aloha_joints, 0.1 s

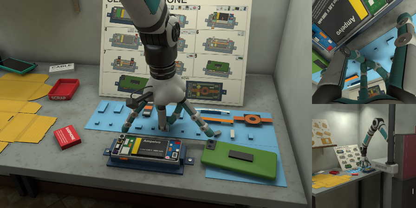R joints 4 43 99 -5 37 -13, 611 -49 18, 1 -5 -100, 97 23 0, 6, tips 0 -11 133, 104 -34 136, 7 9 133, -7 9 133, -108 -35 133. Torso joints 689. Base. Camera 81 -281 485, 74 37 -57, 42 -91 -4
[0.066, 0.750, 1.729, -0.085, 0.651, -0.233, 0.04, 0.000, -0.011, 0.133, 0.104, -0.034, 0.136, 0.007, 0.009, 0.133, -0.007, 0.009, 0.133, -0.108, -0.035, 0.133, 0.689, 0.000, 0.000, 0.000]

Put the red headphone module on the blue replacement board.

[0.077, 0.699, 1.751, -0.072, 0.680, -0.256, 0.00, 0.000, -0.009, 0.132, 0.104, -0.034, 0.136, 0.006, 0.008, 0.132, -0.005, 0.007, 0.132, -0.108, -0.035, 0.134, 0.689, 0.000, 0.000, 0.000]
